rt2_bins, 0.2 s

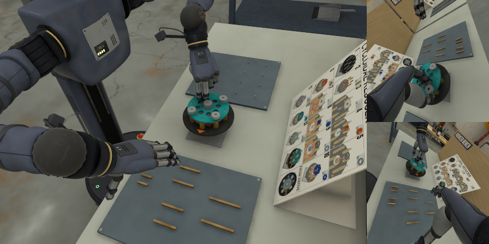R 539 -359 192, 0 0 -100, 34 94 0, 96, tips 15 -26 115, 21 119 115, 4 121 117, -12 121 113, -28 117 92. L 481 3 113, 0 1 -100, -68 73 1, 17, tips 15 -31 124, 23 -63 125, 6 -63 125, -10 -41 57, -22 -41 51. Base. Camera 830 -571 707, -41 55 -73, 85 51 -9

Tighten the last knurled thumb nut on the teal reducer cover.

0 128 128 128 128 128 128 0 128 128 128 128 128 128 128 128 128 128 128 128 128 128 128 128 128 128 128 128 71 248 128 129 129 128 128 128 128 128 128 128 127 128 128 128 128 128 128 128
